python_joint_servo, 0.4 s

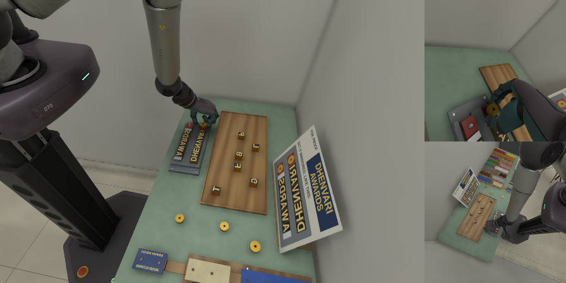R joints -26 71 16 112 15 -40 -25, 386 298 51, 0 -1 -100, 81 59 -1, 32, tips 15 24 124, 23 70 126, 7 70 125, -10 40 66, -22 40 59. Torso joints 866. Base. Camera 546 -294 610, -14 67 -73, 98 22 1
arm.servo_j([-0.448, 1.231, 0.288, 1.947, 0.268, -0.690, -0.444])
arm.gripper.move(0.032)
arm.move_thumb(0.015, 0.024, 0.124)
arm.move_index(0.023, 0.070, 0.126)
arm.move_middle(0.007, 0.070, 0.125)
arm.move_ring(-0.010, 0.040, 0.066)
arm.move_little(-0.022, 0.040, 0.059)
torso.move(0.866)
base.move(0.000, 0.000, 0.000)

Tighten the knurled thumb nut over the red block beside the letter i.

arm.servo_j([0.024, 1.365, 0.589, 1.785, -0.826, -0.088, -0.603])
arm.move_ring(-0.010, 0.040, 0.065)
